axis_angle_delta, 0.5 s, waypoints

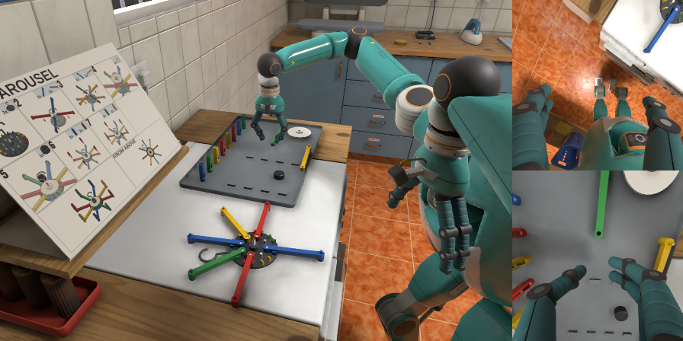R 400 -504 63, -3 -3 -100, -90 43 1, 32, tips 0 -25 146, 12 24 147, -12 24 147. L 346 136 206, 0 0 -100, 0 -100 0, 126, tips 0 75 145, 12 -74 147, -12 -74 147. Base. Camera 707 483 589, -22 -82 -54, -97 26 -1

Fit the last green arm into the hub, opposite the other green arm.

right position: -5.0 -8.0 -1.0; rotation: -0.09 -0.02 -1.00 8.6; gripper: 3.1; thumb: 0.0 0.1 0.0; index: 0.0 0.0 0.0; middle: 0.0 0.0 0.0
left position: 0.0 0.0 0.0
base: 0.0 0.0 0.0
